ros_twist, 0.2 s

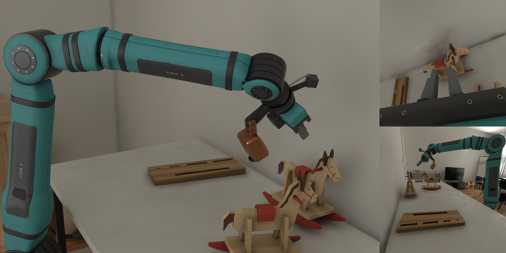R 509 -577 1049, 70 -8 -72, -36 -89 -26, 19. Camera -505 -1079 1410, 72 62 -30, 65 -76 0

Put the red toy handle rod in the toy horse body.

finished: true
